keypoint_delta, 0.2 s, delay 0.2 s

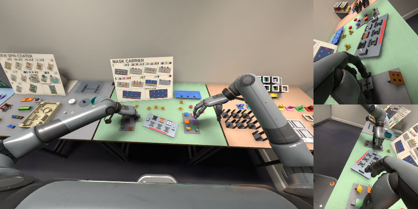R 266 475 292, -6 93 -36, -97 3 22, 96, tips 17 -13 122, 29 106 123, 6 107 125, -18 107 121. L -163 603 353, 0 100 1, -95 1 -31, 13, tips 17 -25 108, 26 -67 109, 6 -44 75, -13 -40 67. Base. Camera 618, 0 78 62, 100 0 0

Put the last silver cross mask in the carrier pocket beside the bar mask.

R500500500t500500500r500500500 L500502500505500502496500499t500498500i499505500m500500499r500500500 B500500500
